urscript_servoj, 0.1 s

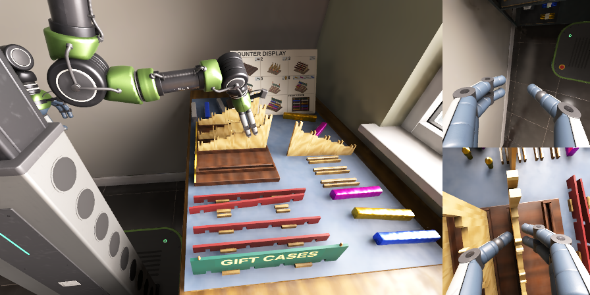R joints 80 -21 114 31 -69 91, 168 -545 123, -12 -34 -93, -99 7 10, 14, tips 0 -15 143, 12 17 147, -12 16 147. L joints -16 -28 119 10 -104 15, 303 141 111, 42 -11 -90, -91 -2 -42, 36, tips 0 27 146, 12 -26 147, -12 -26 147. Torso joints 819. Base. Camera -401 -386 523, 77 -7 -64, -9 -100 1
servoj([1.3923, -0.3632, 1.9902, 0.5459, -1.2077, 1.5810]) # right
rq_move(227) # right
set_thumb([0.000, -0.015, 0.143]) # right
set_index([0.012, 0.017, 0.147]) # right
set_middle([-0.012, 0.016, 0.147]) # right
servoj([-0.2715, -0.4902, 2.0835, 0.1722, -1.8194, 0.2561]) # left
rq_move(183) # left
set_thumb([0.000, 0.027, 0.146]) # left
set_index([0.012, -0.026, 0.147]) # left
set_middle([-0.012, -0.026, 0.147]) # left
set_torso([0.819])
set_base([0.000, 0.000, 0.0000])

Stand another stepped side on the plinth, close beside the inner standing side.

servoj([1.3922, -0.3655, 1.9995, 0.5444, -1.2136, 1.5849]) # right
rq_move(218) # right
set_thumb([0.000, -0.018, 0.145]) # right
set_index([0.012, 0.018, 0.147]) # right
set_middle([-0.012, 0.017, 0.147]) # right
servoj([-0.2709, -0.4899, 2.0827, 0.1725, -1.8193, 0.2554]) # left
rq_move(182) # left
